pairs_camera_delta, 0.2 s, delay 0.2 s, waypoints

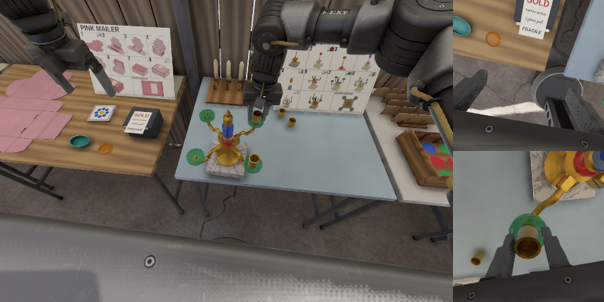R 103 -117 622, -1 55 84, -100 -2 0, 37. L -366 -164 487, 0 54 84, 99 10 -7, 110. Base. Camera 634, 0 -54 -84

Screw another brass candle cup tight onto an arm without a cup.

R: position x=+0 y=-1 z=-2 rotation rx=+0.5 ry=-12.9 rz=-21.3 grip=+1 | L: position x=+0 y=+0 z=+0 | base forward=+0 left=+0 turn_left=+0.0
